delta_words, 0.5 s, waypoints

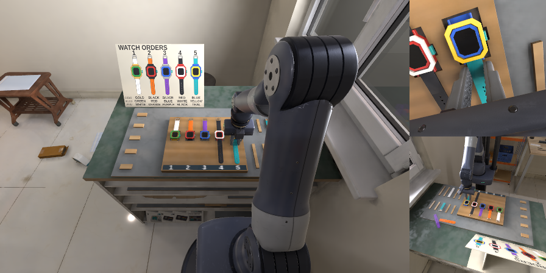R 131 621 456, 0 100 0, 100 0 0, 19. Base. Head 0 52. Camera 1522, 0 79 62, 100 0 0

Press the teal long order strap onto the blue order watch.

R right 1 up 4 away 1 tipaway 0 close 8 B500500500 E500500
